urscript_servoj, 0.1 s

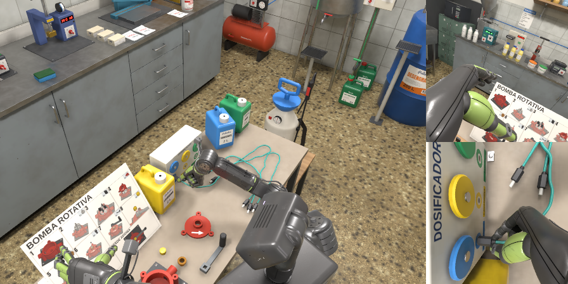R joints 56 25 -41 82 42 -89 142, 639 -151 59, 51 64 -58, 4 -69 -72, 0, tips 13 40 123, 16 58 127, 7 45 62, -10 42 56, -22 42 51. L joints 30 87 37 144 75 -101 117, 333 339 407, 79 -33 -52, -48 -86 -18, 96, tips 15 12 123, 21 -106 124, 4 -106 125, -13 -107 122, -28 -104 102. Torso joints 350. Base. Camera -193 432 1180, 55 -50 -66, -64 -76 4
servoj([0.9768, 0.4338, -0.7094, 1.4279, 0.7279, -1.5575, 2.4750]) # right
rq_move(255) # right
set_thumb([0.013, 0.040, 0.123]) # right
set_index([0.016, 0.058, 0.127]) # right
set_middle([0.007, 0.045, 0.062]) # right
set_ring([-0.010, 0.042, 0.056]) # right
set_little([-0.022, 0.042, 0.051]) # right
servoj([0.5189, 1.5128, 0.6459, 2.5064, 1.3157, -1.7544, 2.0452]) # left
rq_move(0) # left
set_thumb([0.015, 0.012, 0.123]) # left
set_index([0.021, -0.106, 0.124]) # left
set_middle([0.004, -0.106, 0.125]) # left
set_ring([-0.013, -0.107, 0.122]) # left
set_little([-0.028, -0.104, 0.102]) # left
set_torso([0.350])
set_base([0.000, 0.000, 0.0000])

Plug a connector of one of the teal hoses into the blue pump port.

servoj([0.9504, 0.4533, -0.6996, 1.4691, 0.7244, -1.5456, 2.4828]) # right
rq_move(254) # right
set_thumb([0.015, 0.030, 0.123]) # right
set_index([0.015, 0.063, 0.125]) # right
set_middle([0.006, 0.044, 0.071]) # right
set_ring([-0.010, 0.040, 0.064]) # right
set_little([-0.021, 0.040, 0.056]) # right
servoj([0.5203, 1.5119, 0.6479, 2.5073, 1.3175, -1.7569, 2.0450]) # left
set_base([0.001, 0.000, 0.0015])
